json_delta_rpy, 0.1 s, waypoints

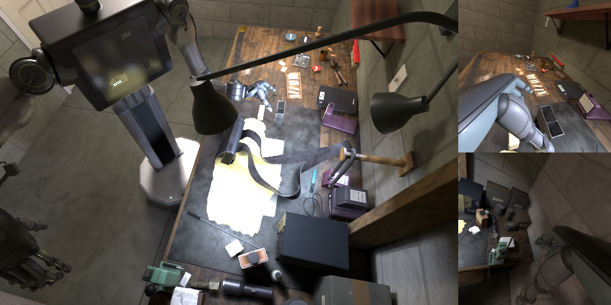R 568 -452 1289, 0 0 -100, 100 0 0, 114, tips 18 -13 147, 25 124 148, 5 125 149, -15 125 145, -33 123 122. L 417 514 958, 57 42 -71, 59 -80 0, 83, tips 18 13 147, 19 -124 148, 7 -52 88, -12 -48 79, -26 -47 71. Camera 937 -168 1886, -40 30 -87, 66 75 -5

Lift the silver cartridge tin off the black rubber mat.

{"right": {"position": {"x": -0.2, "y": 0.5, "z": 0.4}, "rotation": {"roll": 0.0, "pitch": -0.1, "yaw": 0.0}}, "left": {"position": {"x": 2.8, "y": 1.3, "z": -2.8}, "grip": 0.71, "thumb": {"thumb_x": 0.0, "thumb_y": -1.7, "thumb_z": 0.6}, "index": {"index_x": -0.5, "index_y": 4.4, "index_z": 1.3}, "middle": {"middle_x": 0.0, "middle_y": -0.1, "middle_z": 0.6}, "ring": {"ring_x": 0.0, "ring_y": -0.1, "ring_z": -0.1}, "little": {"little_x": 0.3, "little_y": 0.0, "little_z": -0.1}}}
